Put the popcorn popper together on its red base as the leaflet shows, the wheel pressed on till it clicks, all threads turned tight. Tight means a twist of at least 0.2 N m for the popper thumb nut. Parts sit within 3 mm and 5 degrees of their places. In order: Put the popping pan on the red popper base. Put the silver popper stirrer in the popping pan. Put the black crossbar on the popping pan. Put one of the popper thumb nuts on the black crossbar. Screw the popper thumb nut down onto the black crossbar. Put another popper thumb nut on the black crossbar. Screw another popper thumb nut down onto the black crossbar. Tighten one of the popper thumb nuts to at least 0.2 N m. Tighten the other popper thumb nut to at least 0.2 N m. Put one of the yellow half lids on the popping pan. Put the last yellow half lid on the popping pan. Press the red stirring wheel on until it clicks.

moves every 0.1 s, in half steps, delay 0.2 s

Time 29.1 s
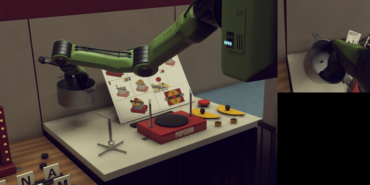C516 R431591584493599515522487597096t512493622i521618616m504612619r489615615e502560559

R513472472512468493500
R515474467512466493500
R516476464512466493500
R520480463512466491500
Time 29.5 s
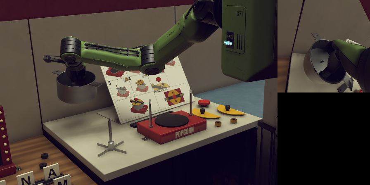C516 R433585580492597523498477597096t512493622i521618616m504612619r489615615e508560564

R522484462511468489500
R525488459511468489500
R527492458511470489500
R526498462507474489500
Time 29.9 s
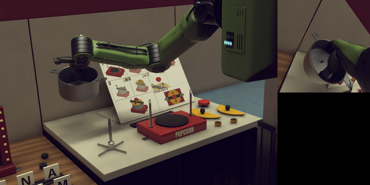C516 R438581572492595530473469591096t512493622i521618616m504612619r489615615e513559568

R523506470505482490500
R516510479501490491500
R508506488
hold
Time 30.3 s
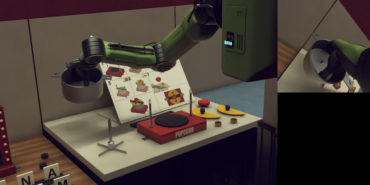C516 R443581565493594534453467582096t512493622i521618616m504612619r489615615e518560571

hold
hold
R500494500
R500486500e500488500
R502472499e501474502
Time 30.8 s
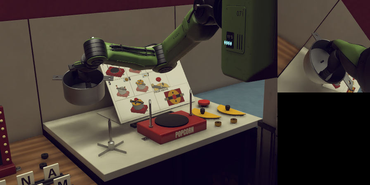C516 R444582564494594533452468582096t512493622i521618616m504612619r489615615e518560570

R502458499e501460502
R502448499e498454501
R502440499e496450501
R502442499e496450501
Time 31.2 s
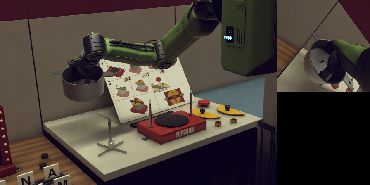C516 R444576564494594533452468582096t512493622i521618616m504612619r489615615e517553570

R502446499e498452501
R502452499e501452502
R502450499e501452502
R503452501e501454502
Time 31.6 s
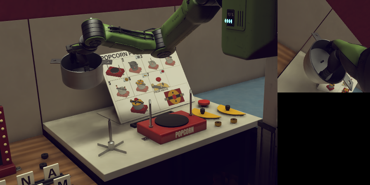C516 R444566564494594534452468582096t512493622i521618616m504612619r489615615e517545570

R502450499e501452502
R502450499e500452500
R500448500e498452501
R500450500e498452501
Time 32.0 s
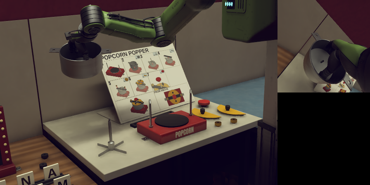C516 R444556564494594534452468582096t512493622i521618616m504612619r489615615e517535570

R502450499e501452502
R502458499e503454501
R502468499e505462502
R502482499e504478500
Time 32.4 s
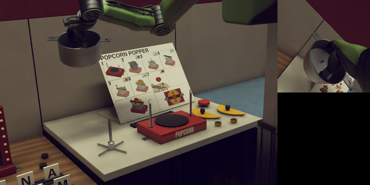C516 R444546564494594534452468582096t512493622i521618616m504612619r489615615e517525570

hold
hold
hold
hold
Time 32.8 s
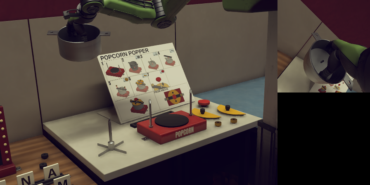C516 R444542564494594533452468582096t512493622i521618616m504612619r489615615e518520570

R502496499
B500500496
B500500485
B500500470
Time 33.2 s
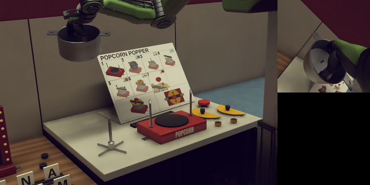C516 R444542564494594533452468582096t512493622i521618616m504612619r489615615e518520570

B500500455
R505496502 B500500443
B500500434
B500500428
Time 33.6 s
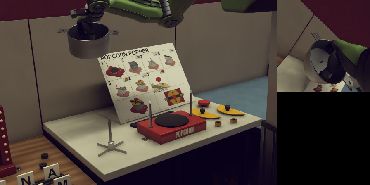C516 R455542580498594534462468587096t513493622i521618616m504612619r489615615e529520578

R502498499 B500500425
B500500424
B500500428
B500500435
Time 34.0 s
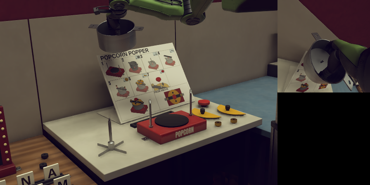C516 R477542603505594534479468592096t513493622i521618616m504612619r489615615e546520585

B500500444
B500500455
R499494496 B500500470
B500500485
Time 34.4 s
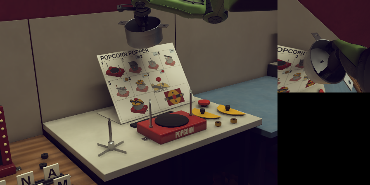C516 R502542620511594532496468595096t513493622i521618616m504612619r489615615e568520591

R497496497
hold
hold
hold
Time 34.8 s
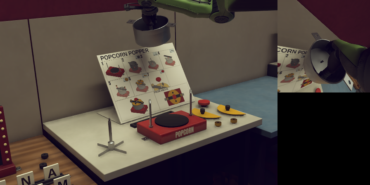C516 R508542623512594532500468595096t513493622i521618616m504612619r489615615e575520592

hold
R498512490499492498500
R496528482496484495500
R496544472495476493500
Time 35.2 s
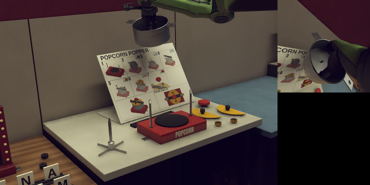C516 R508543623511594532498468595096t513493622i521618616m504612619r489615615e575521591

R495552463493470494500
R498558456493468492500
R501560452491468493500
R504560447492468495500
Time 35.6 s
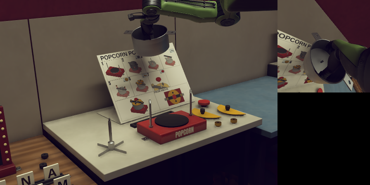C516 R507553617510595530481472594096t513493622i521618616m504612619r489615615e579523589

R507558444492466495500
R512554440490466495500
R515554437490468495500
R517552432488468496500
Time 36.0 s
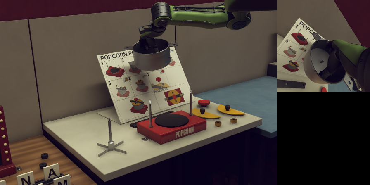C516 R509567605508596526454481587096t513493622i521618616m504612619r489615615e590527585

R520550428486468497500
R526546426487468499500
R529544423485468499500
R534542419485468499500
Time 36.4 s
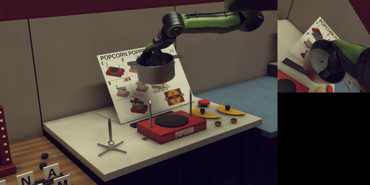C516 R513577591505598518435489575096t513493622i521618616m504612619r489615615e600528581

R536540418483468500500
R538538419484470502500
R538538424484472502500
R534536436485478501500
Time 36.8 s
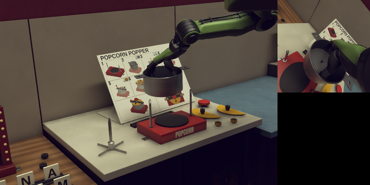C516 R520586574502600508419497559096t513493622i521618616m504612619r489616615e610527576

R527534452490482502500
R517532470494488502500
R510528486496492501500
R504524494
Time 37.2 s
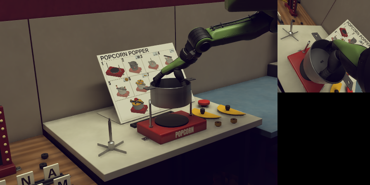C516 R525594564500600501412500547096t513493622i521618616m504612619r489616615e618528569

R501518497500498500500
R499508498
hold
hold
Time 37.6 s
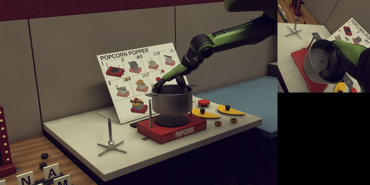C516 R526598563500600500411500545096t513493622i521618616m504612619r489616615e619530565

R500498500
hold
hold
hold
R498498501
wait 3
R497502497
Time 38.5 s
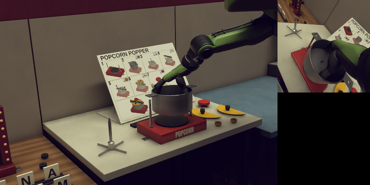C516 R526598563500600500411500545096t513493622i521618616m504612619r489616615e619531565

R493506494502498499500
R493504494
hold
hold
hold
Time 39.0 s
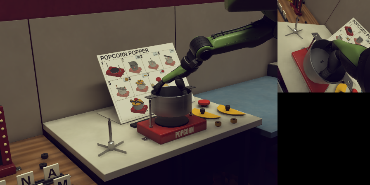C516 R525599562501600501410500544096t513493622i521618616m504612619r489616615e618533563

R501500502
R501504502
R501506502500502500500
R500508500
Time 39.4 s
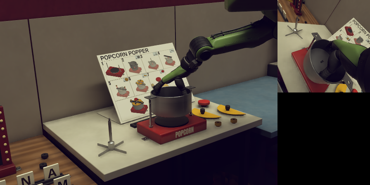C516 R525600563501600501410500544096t513493622i521618616m504612619r489616615e618533563

R499508498
R499510498
R500510500500500500500
R500510500
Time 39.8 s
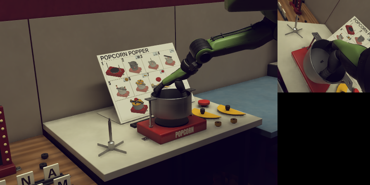C516 R525602563501600500411501545096t513493622i521618616m504612619r489616615e618534561

R500510500
R500510500
R500510500
R500510500
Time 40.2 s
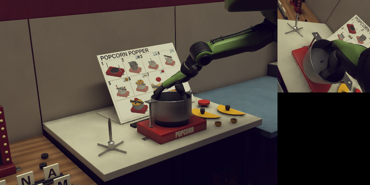C516 R525604563501600500411501545096t513493622i521618616m504612619r489616615e618535560

R500510500
R500510500
R500510500500500500500
R499508498
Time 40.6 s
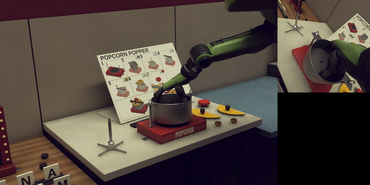C516 R525606563501600500411501545096t513493622i521618616m504612619r489616615e617536558

hold
hold
R500498500
hold
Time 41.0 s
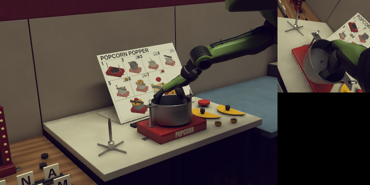C516 R525607563501600500411501545096t514492622i521618616m504612619r490615615e617537558

R499500498
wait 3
Rt500493498i500487508m499494506r497488506
Rt501512502i500479510m499489506
Rt501531502i500471509m499485505
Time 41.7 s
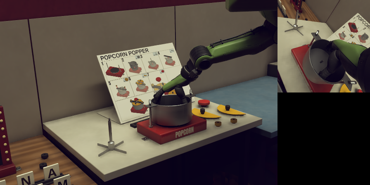C516 R525607563500600500410500545096t515491622i521617617m505610619r490614615e617537558

R506504493t502539501i499473505m500486502
R506502493t502535499i499477503m500486501r500498501
Rt500470498i501513498m500505499
Rt499468501i501518497
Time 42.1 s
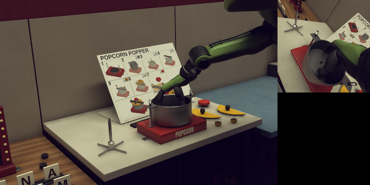C516 R524608563501600500411501545051t516523624i520584628m504593626r488603621e617537558

Rt499473499i501515497m500507499r500496500
Rt500492499i500506499m500503500r500499500
R500496500
R500482500500502500500
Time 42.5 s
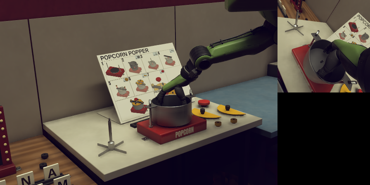C516 R525608563501600500411501545087t515497625i521598626m504599625r488599622e617537557

R500466500t500499500r500501500
R499450498500504500500
R500442500500506500500
R500448500500508500500
